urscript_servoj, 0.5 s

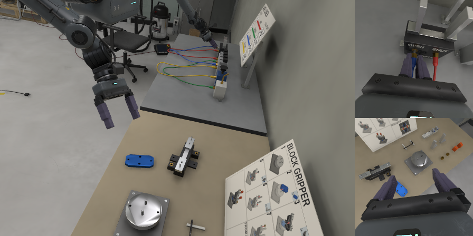R joints 9 113 -39 133 -26 -39 -56, 414 -508 1082, 64 -31 -70, -26 -95 18, 94. L joints 17 80 -81 47 22 22 -70, 357 835 880, 70 18 -69, 24 -97 0, 15. Torso joints 506. Base. Camera 741 -985 1556, -24 75 -62, 91 40 13
servoj([0.1633, 1.9746, -0.6829, 2.3256, -0.4500, -0.6742, -0.9828]) # right
rq_move(0) # right
servoj([0.2905, 1.4006, -1.4130, 0.8150, 0.3793, 0.3825, -1.2225]) # left
rq_move(214) # left
set_torso([0.506])
set_base([0.000, 0.000, 0.0000])

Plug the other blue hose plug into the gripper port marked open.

servoj([0.1611, 1.9659, -0.6706, 2.3214, -0.4617, -0.6751, -0.9792]) # right
servoj([0.3086, 1.3538, -1.3888, 0.7500, 0.4001, 0.3877, -1.2234]) # left
rq_move(255) # left
